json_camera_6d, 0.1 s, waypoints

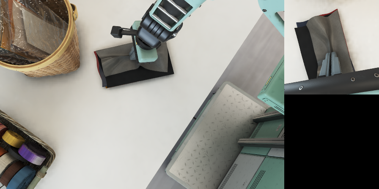R -26 -122 858, -31 22 93, -18 -97 17, 2. Camera 853, -1 -17 -99
{"arm": {"position": [-0.026, -0.122, 0.858], "rotation": [-0.935, 0.113, -0.337, -0.178, -0.969, 0.169], "gripper": 0.002}}

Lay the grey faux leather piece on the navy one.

{"arm": {"position": [-0.025, -0.117, 0.865], "rotation": [-0.937, 0.114, -0.330, -0.177, -0.970, 0.169], "gripper": 0.016}}
